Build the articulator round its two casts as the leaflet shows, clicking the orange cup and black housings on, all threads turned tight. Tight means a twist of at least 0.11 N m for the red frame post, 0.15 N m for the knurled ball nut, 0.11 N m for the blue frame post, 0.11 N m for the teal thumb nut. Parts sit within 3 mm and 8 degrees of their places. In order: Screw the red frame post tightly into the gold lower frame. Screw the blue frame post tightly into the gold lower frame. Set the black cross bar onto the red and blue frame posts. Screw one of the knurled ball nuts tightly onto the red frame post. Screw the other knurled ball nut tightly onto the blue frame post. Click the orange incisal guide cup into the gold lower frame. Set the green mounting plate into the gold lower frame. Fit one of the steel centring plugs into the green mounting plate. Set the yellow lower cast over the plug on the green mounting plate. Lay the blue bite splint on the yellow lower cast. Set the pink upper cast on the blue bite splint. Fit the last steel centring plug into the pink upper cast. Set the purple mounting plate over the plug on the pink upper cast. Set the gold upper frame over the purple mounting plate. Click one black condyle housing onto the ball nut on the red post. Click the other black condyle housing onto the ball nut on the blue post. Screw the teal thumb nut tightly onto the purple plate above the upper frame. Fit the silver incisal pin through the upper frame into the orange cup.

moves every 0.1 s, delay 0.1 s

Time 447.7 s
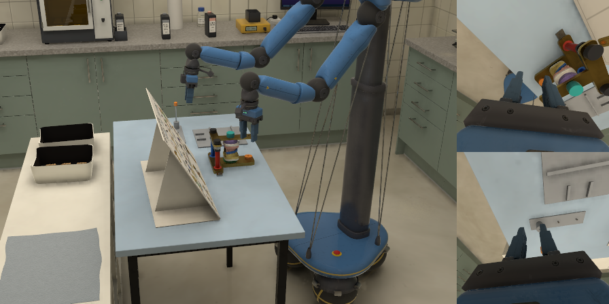C525 R452734886486599497521500402029e534686912 L524734770500600500419500558041e593695807

R477487489499500503500 L522507477500488500500
R483490492499500503500 L517505483500491500500
R488493494 L512503488500494500500
R494496497 L506501494
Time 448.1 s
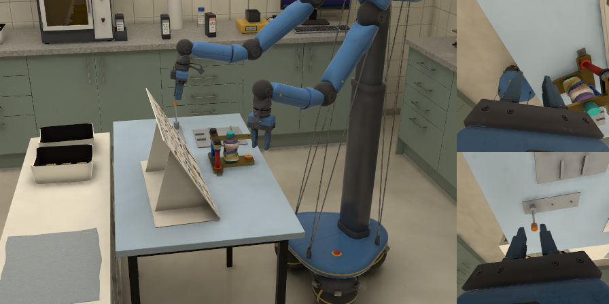C525 R442728882482598496521500402029e528678909 L533736760500600500410500544041e598697804

hold
hold
hold
hold
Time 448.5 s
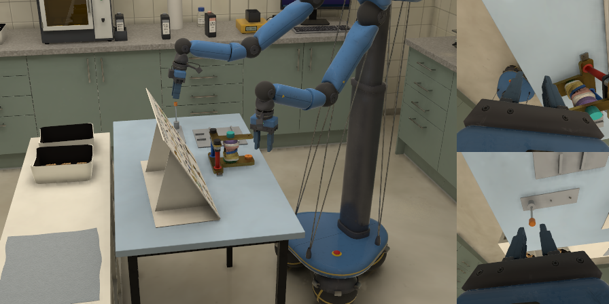C525 R441728881482598496521500402029e527678909 L534737759500600500410500543041e598697804

hold
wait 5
R500507500500500501500
R500514500
R500517500 L500500501
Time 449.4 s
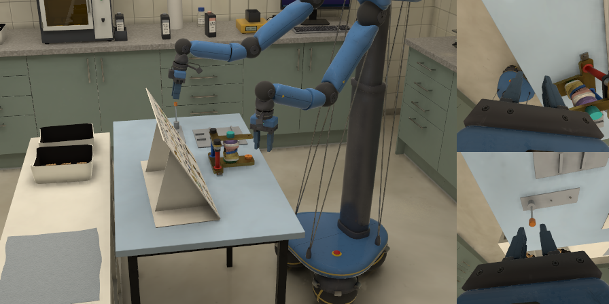C525 R441730881481598496521500402029e528679909 L534737759500600500410500543041e598697804

R500517500
R500515500
R500510500
R500504500
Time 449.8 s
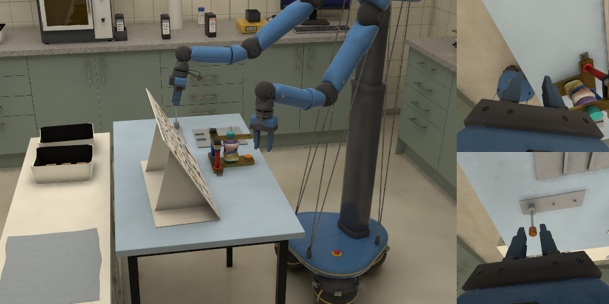C525 R441737881481598496521500402029e528679909 L534737760500600500410500543041e598697804

hold
hold
R501500501500500500470
hold
hold
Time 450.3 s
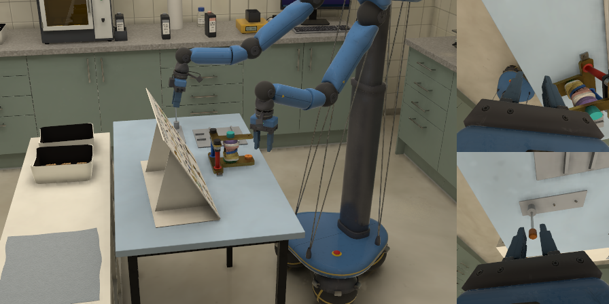C525 R441738881481598496521500402027e528679910 L534737760500600500410500543041e598697804

R500499500
hold
hold
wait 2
R500490500 L500507500
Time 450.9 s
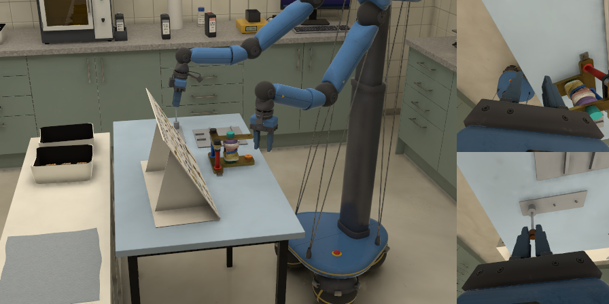C525 R441738881481598496521500402015e528679910 L534737760500600500410500543041e598697804

R500480500 L500515500
R501473499 L501517500
R503469497 L501514500
R508473492 L501508500
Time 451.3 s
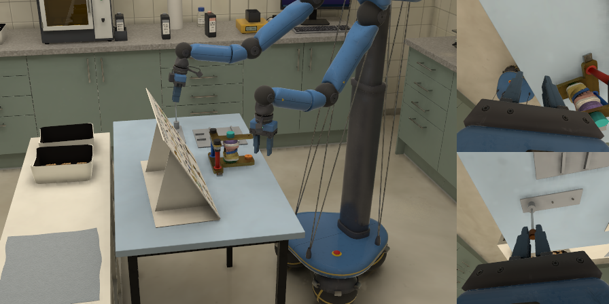C525 R441730881481598496521500402015e528679909 L534742760500600500410500543041e598698804

R514480486 L500502500499499500500
R522487477 L500500500
R529491470 L500500500500500500500
R534492465
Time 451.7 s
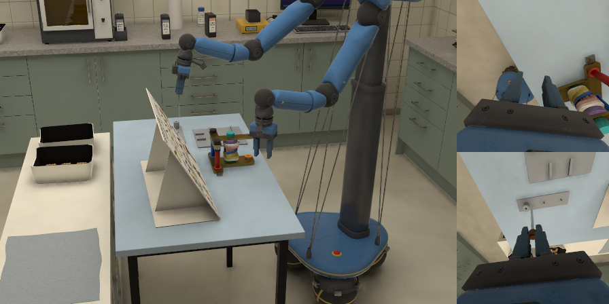C525 R447721875481598496521500402015e531681906 L534744760500600500409500542041e599698805

R537492462
R538492461500501500500 L501499500
R537492461
R537492461
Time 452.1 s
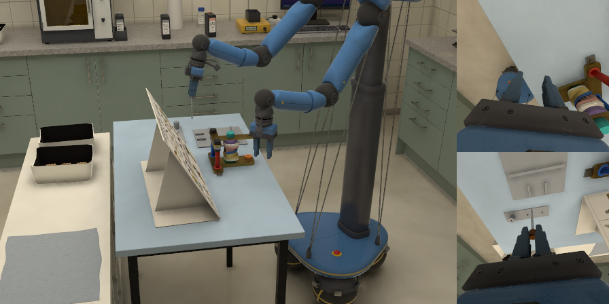C525 R463717858480598496520500402015e540686899 L534744760500600500409500542041e599698805

R538492461
R538492461
R537491461
R537491461
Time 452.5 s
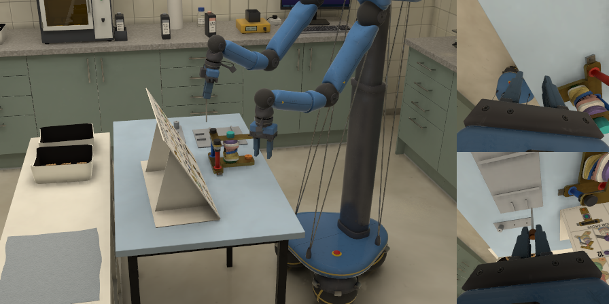C525 R482714838481598496520500402015e549687888 L534744760500600500409500542041e599698805

R537491461500501500500
R537492462
R537492461
R537491461
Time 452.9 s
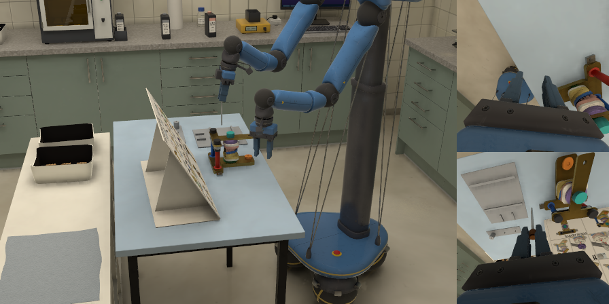C525 R498710821480598497519501402015e556685878 L534744760500600500409500542041e599698805

R537491462
R535493465
R531494468499501500500
R525495474
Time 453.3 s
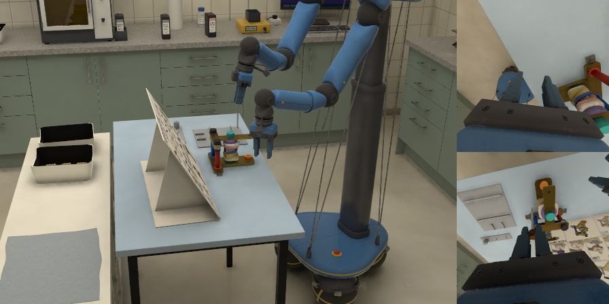C525 R514707804480598497518501402015e563679869 L534744760500600500409500542041e599698805

R519497480
R512502488
R506507494
R503505498
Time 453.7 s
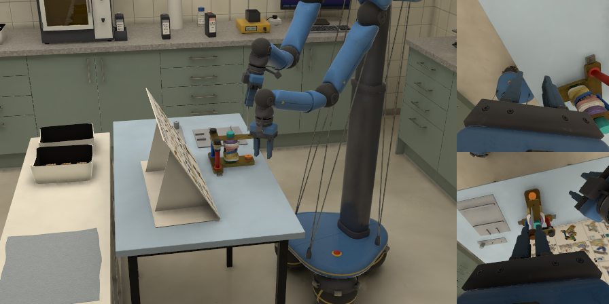C525 R521707796480598497518500402015e565677866 L534744760500600500409500542041e599698805

R501501500
hold
hold
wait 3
R501501499
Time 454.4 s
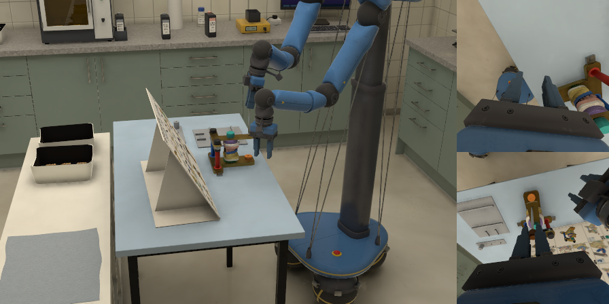C525 R522708796480598496518500402015e566677866 L534744760500600500409500542041e599698805

R501502498
R501502498
R501502499
R500503500
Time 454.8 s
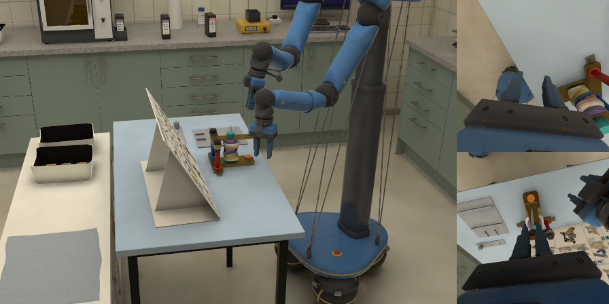C525 R522709795480598496518500402015e566677866 L534744760500600500409500542041e599698805

R500503501
R500503501
R500502500
R500502500
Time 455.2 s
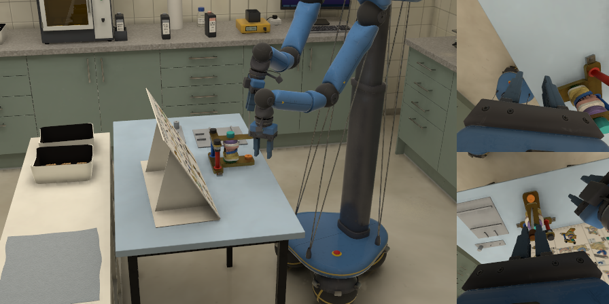C525 R522710795480598496518500402015e566678866 L534744760500600500409500542041e599698805

hold
hold
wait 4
R501503500
R501508500
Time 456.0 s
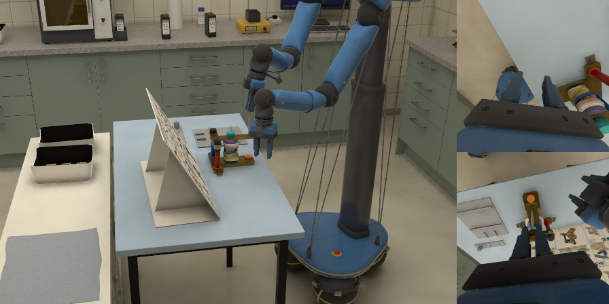C525 R522711795480598496518500402015e566678866 L534744760500600500409500542041e599698805

R500514501
R500518501500500499500
R500520501
R500522501
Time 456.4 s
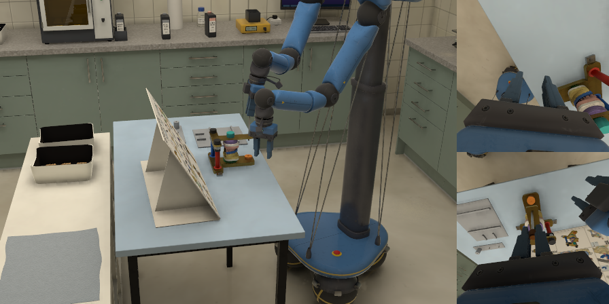C525 R522718795481598496518500402015e566680868 L534744760500600500409500542041e599698805

R500522501
R500521501
R500517500
R500513500
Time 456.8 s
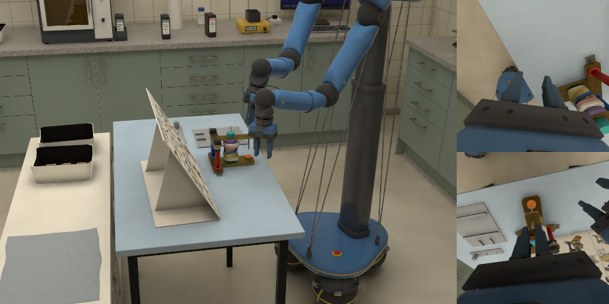C525 R522727796481598496518500402015e567682869 L534744760500600500409500542041e599698805

R501509501
R501506501
R500503500
hold
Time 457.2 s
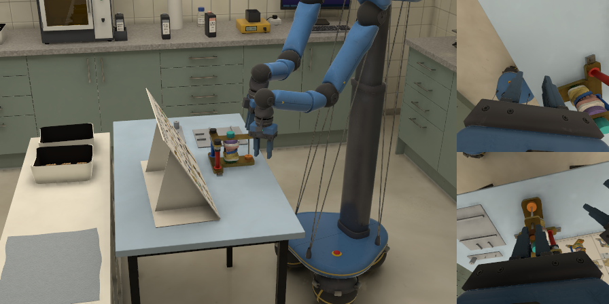C525 R522731796481598496518500402015e567682870 L534744760500600500409500542041e599698805

hold
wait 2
R501500500
R501502500
R500504501
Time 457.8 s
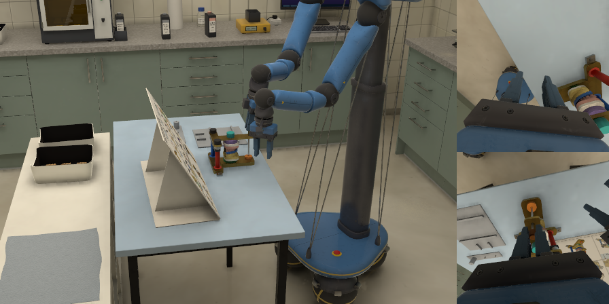C525 R522732795481598496518500402015e567682869 L534744760500600500409500542041e599698805

R500505501
R500505500
hold
hold
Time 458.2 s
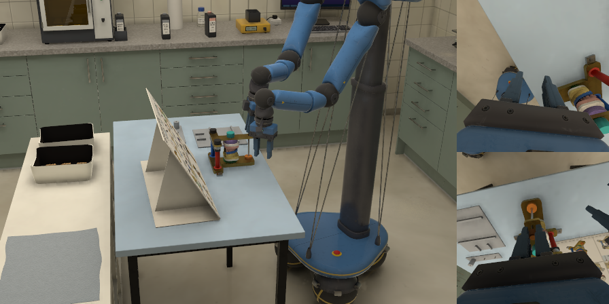C525 R522734795481598496518500402015e567682870 L534744760500600500409500542041e599698805

R501501500500500500510
hold
hold
R500501501
hold
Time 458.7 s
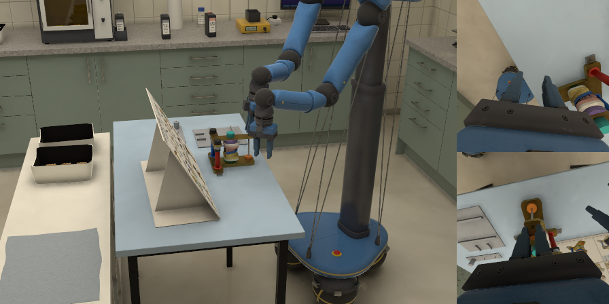C525 R522734796481598497518500402025e567683870 L534744760500600500409500542041e599698805

hold
R500498500 L501500500
R500491500 L507500497500498500500
R501483500 L516499493500496500500
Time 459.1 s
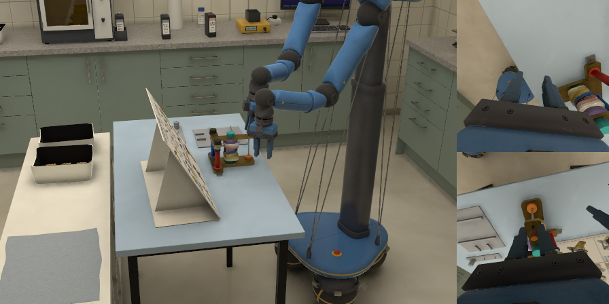C525 R522732796481598497518500402025e567682870 L535744759500600500409500541041e600699805

R503481505 L525499488500494500500
R507484511 L533500485500493500500
R512490521 L540500481500491500500
R516496528 L545500479500489500500
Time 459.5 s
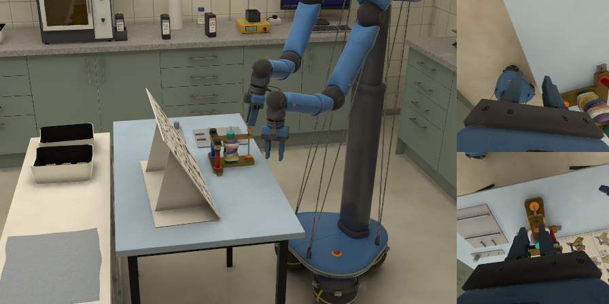C525 R525726801481598496518500402025e569687873 L549744752500600500405500531041e608703804

R516501531 L546499479500489500500
R515502530 L543499480500490500500
R512502524 L536500483500491499500
R509502517 L530500485500492499500
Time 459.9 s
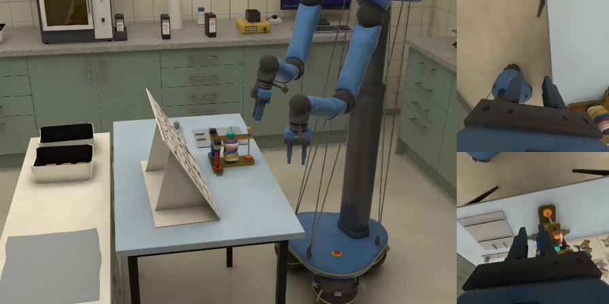C525 R531726813481598496518499402025e574697883 L568744743500600500401500515041e617706803

R505501509 L522501489500494499500
R501501503 L515500492500496500500
L509500495
hold
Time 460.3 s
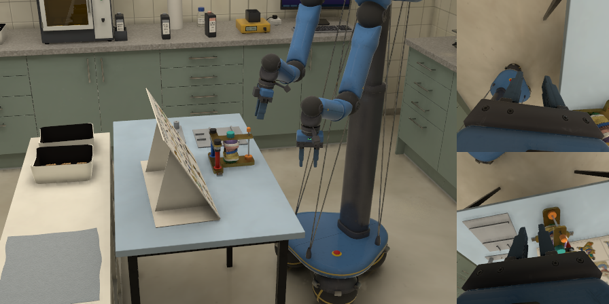C525 R533726815481598496518500402025e575698885 L575744739500600500400500509041e619706802

R500499501
hold
hold
hold
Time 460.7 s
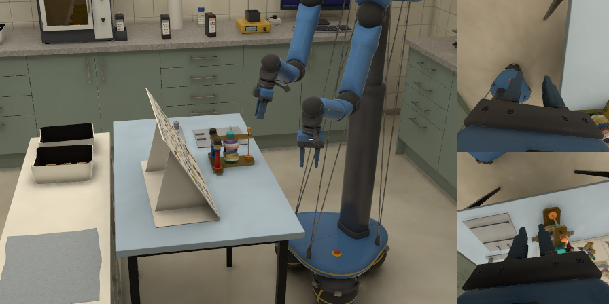C525 R533726816481598496518500402025e575698885 L575744739500600500400500509041e620706802

hold
hold
hold
hold
hold
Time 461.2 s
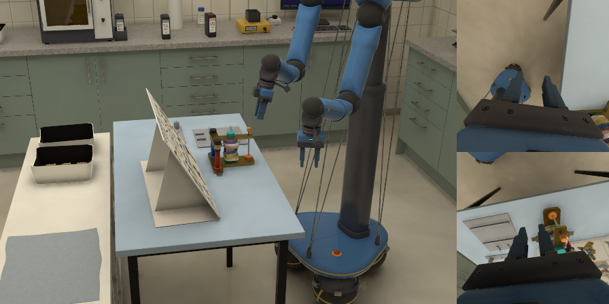C525 R533726815481598497518500402025e575698885 L575744739500600500400500509041e620706802

hold
hold
hold
hold
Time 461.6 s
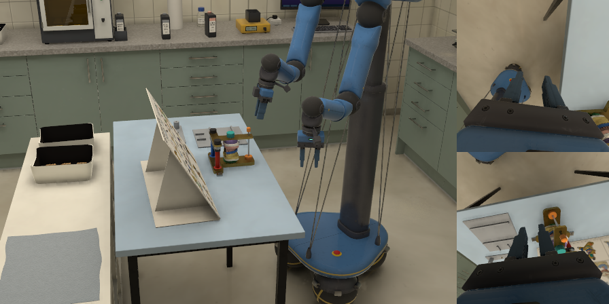C525 R533726815481598496518500402025e575698885 L575744739500600500400500509041e620706802

hold
hold
hold
hold
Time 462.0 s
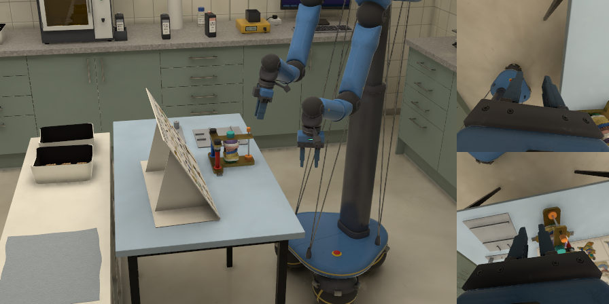C525 R533726815481598496518500402025e575698885 L575744739500600500400500509041e620706802

done
